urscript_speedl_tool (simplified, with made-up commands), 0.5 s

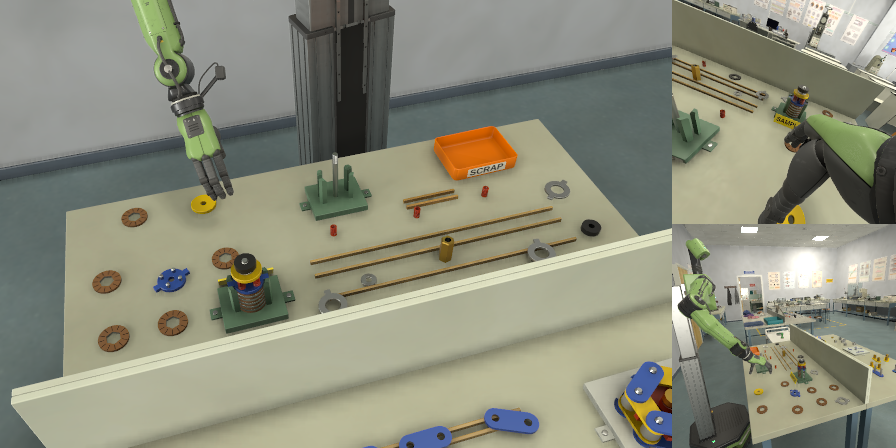R -241 842 960, 23 97 5, 21 0 -98, 96, tips 15 -12 123, 21 106 124, 4 106 125, -13 107 122. Base. Camera 1749, -1 72 69, 100 1 0

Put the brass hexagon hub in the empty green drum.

speedl(in_tool([0.002, 0.002, -0.001, 0.00, 0.00, 0.00]), a=5)
rq_move(0)
set_thumb([0.000, 0.000, 0.000])
set_index([0.000, 0.000, 0.000])
set_middle([0.000, 0.000, 0.000])
set_ring([0.000, 0.000, 0.000])
set_base([0.037, 0.004, 0.481])
